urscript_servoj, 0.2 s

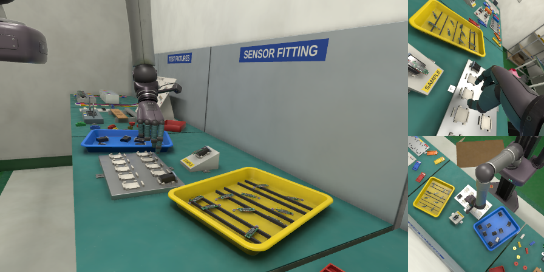R joints -2 65 5 107 106 -43 -9, 435 -75 877, 2 -1 -100, -11 -99 1, 27, tips 15 18 124, 15 75 126, 6 43 74, -10 40 66, -22 39 60. Torso joints 864. Base. Camera 208 -797 1096, 46 86 -23, 89 -46 7
servoj([-0.0318, 1.1274, 0.0854, 1.8686, 1.8578, -0.7587, -0.1558])
rq_move(184)
set_thumb([0.015, 0.018, 0.124])
set_index([0.015, 0.075, 0.126])
set_middle([0.006, 0.043, 0.074])
set_ring([-0.010, 0.040, 0.066])
set_little([-0.022, 0.039, 0.060])
set_torso([0.864])
set_base([0.000, 0.000, 0.0000])

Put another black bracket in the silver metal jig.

servoj([-0.1447, 1.1557, 0.2013, 1.7896, 1.9988, -0.8979, -0.1151])
set_thumb([0.015, 0.017, 0.124])
set_middle([0.006, 0.044, 0.074])
set_little([-0.021, 0.039, 0.059])
set_base([0.000, 0.000, -0.0002])
